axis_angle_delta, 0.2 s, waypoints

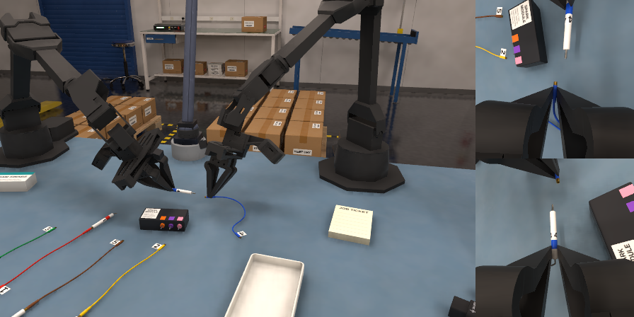R 292 39 850, -27 48 -83, 92 -14 -38, 6. L 310 141 852, 33 -27 -90, -92 13 -38, 4. Camera 978 302 1224, -91 -15 -40, -16 99 0

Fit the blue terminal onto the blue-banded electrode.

right position: 0.2 0.0 0.1; rotation: 0.02 1.00 -0.04 1.6; gripper: 0.1
left position: -0.1 0.1 -0.4; rotation: -0.66 -0.58 0.48 1.0; gripper: 0.0
